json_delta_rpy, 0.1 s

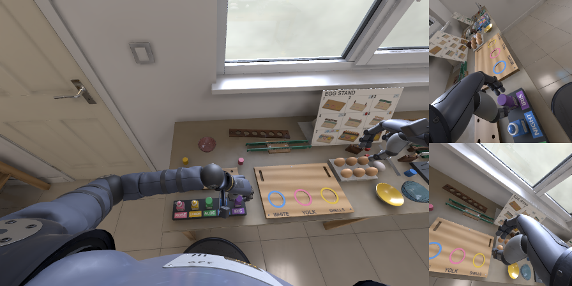R 439 -381 1142, 0 0 -100, 100 0 0, 29, tips 15 25 124, 23 69 125, 6 69 125, -10 40 66, -22 39 59. L 341 -53 874, -2 0 -100, -31 95 1, 33, tips 15 -23 124, 24 -71 125, 6 -71 126, -10 -40 66, -21 -40 59. Base. Head 9 53. Camera 124 12 1505, 60 9 -79, 15 -99 0

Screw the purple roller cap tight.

{"left": {"rotation": {"roll": 0.1, "pitch": -0.1, "yaw": 12.6}}}
